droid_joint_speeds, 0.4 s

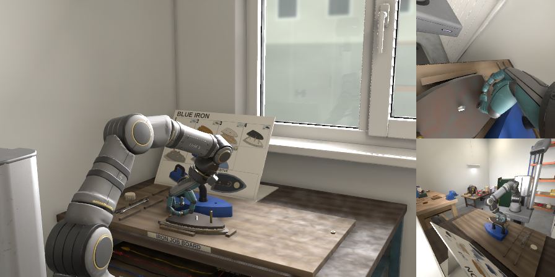R joints -5 37 -22 78 42 92 -133, 483 9 39, 1 -1 -100, -34 94 -1, 1, tips 14 28 90, 18 45 92, 5 38 53. Torso joints 421. Base. Camera -578 -574 498, 89 42 -19, 42 -91 -1

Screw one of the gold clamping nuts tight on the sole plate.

[-0.04, -0.23, -0.05, 0.35, 0.14, -0.41, 0.38, 1.00, 0.000, 0.000, 0.000, 0.000, 0.000, 0.000, 0.000, 0.000, 0.000, 0.000, 0.000, 0.000, 0.000]
